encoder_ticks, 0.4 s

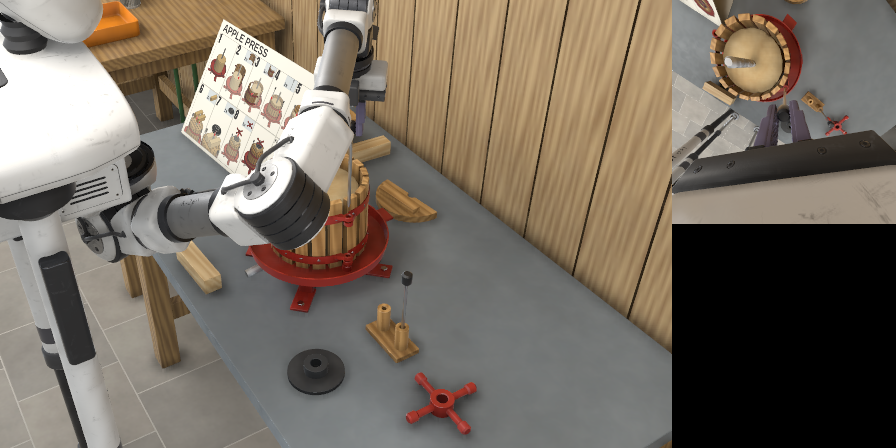R joints 72 115 -62 110 -56 96 -1, 637 -31 369, 9 12 -99, 77 -64 0, 17. Torso joints 575. Base. Camera 11 -989 1048, 42 67 -61, 85 -53 0
2869,3351,1341,3303,1411,3141,2032,17,575,0,0,2048

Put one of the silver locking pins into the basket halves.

2879,3346,1338,3326,1401,3128,2042,0,575,0,0,2048
